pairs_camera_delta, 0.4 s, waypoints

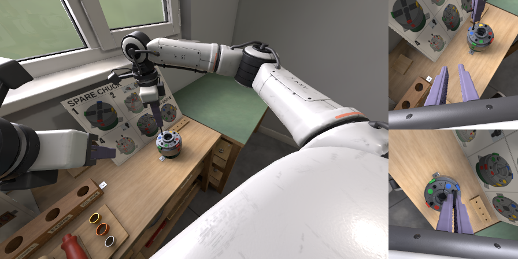R -138 -28 514, 2 70 71, -23 -69 68, 5. L -219 58 313, -4 20 98, 100 -5 5, 23. Base. Camera 506, 0 -70 -71

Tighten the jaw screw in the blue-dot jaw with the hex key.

R: position x=-2 y=+0 z=+0 rotation rx=+0.1 ry=-38.8 rz=-39.3 grip=-5 | L: position x=+0 y=+0 z=-1 | base forward=+0 left=+0 turn_left=+0.0
